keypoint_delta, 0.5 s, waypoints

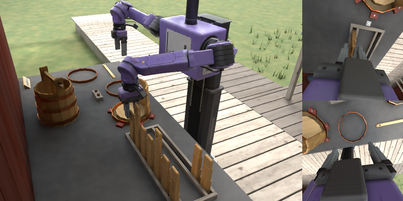R -162 542 1416, 0 100 0, -43 0 90, 94. L -73 633 924, 1 100 0, 90 -1 43, 30. Base. Camera 1595, 1 52 85, 100 -1 0

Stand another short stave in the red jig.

L500505501473500487526500513 B500500500
